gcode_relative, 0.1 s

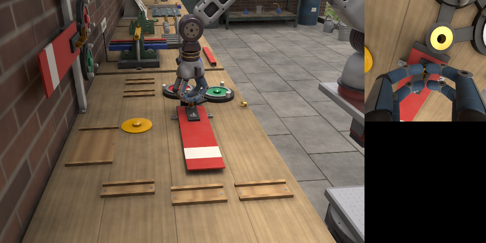R 903 -17 58, 0 0 -100, -90 -44 0, 3, tips 18 -10 129, 18 9 131, -18 10 130, -18 -9 130. Base. Camera 1018 1016 522, -7 -88 -47, -100 9 -1

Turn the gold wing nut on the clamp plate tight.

G91 G1 X0.0 Y0.0 Z0.0 A0.2 B-0.1 C12.6 S13.4
M100 (thumb) 0.0 -1.1 0.4
M100 (index) 0.0 2.2 0.1
M100 (middle) 0.0 1.1 -0.1
M100 (ring) 0.0 -1.6 0.0
